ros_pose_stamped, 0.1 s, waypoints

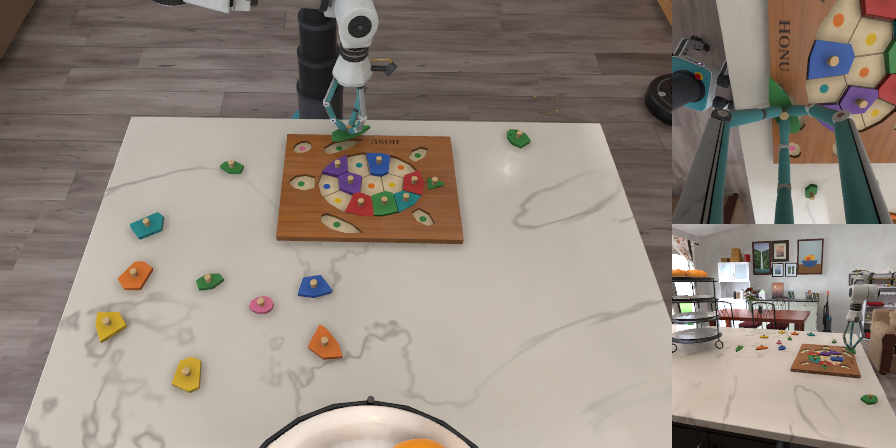R 314 -491 64, -3 -3 -100, -12 -99 3, 8, tips 0 -10 198, 9 6 198, -8 6 199. Base. Camera 696 -1412 1013, -25 55 -80, 91 41 0
pose: {position: {x: 0.3138, y: -0.4912, z: 0.0640}, orientation: {x: 0.998, y: -0.059, z: -0.013, w: 0.017}}
gripper: {position: 0.0076}
thumb: {thumb_x: 0.0000, thumb_y: -0.0100, thumb_z: 0.1980}
index: {index_x: 0.0089, index_y: 0.0056, index_z: 0.1984}
middle: {middle_x: -0.0085, middle_y: 0.0056, middle_z: 0.1986}
base: {forward: 0.0000, left: 0.0000, turn_left: 0.000}

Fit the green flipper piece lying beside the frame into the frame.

pose: {position: {x: 0.2998, y: -0.5125, z: 0.0517}, orientation: {x: 0.997, y: -0.067, z: -0.019, w: 0.024}}
gripper: {position: 0.0172}
thumb: {thumb_x: 0.0000, thumb_y: 0.0083, thumb_z: 0.1909}
index: {index_x: -0.0151, index_y: -0.0093, index_z: 0.1864}
middle: {middle_x: 0.0156, middle_y: -0.0103, middle_z: 0.1866}
base: {forward: -0.0011, left: 0.0000, turn_left: -0.001}
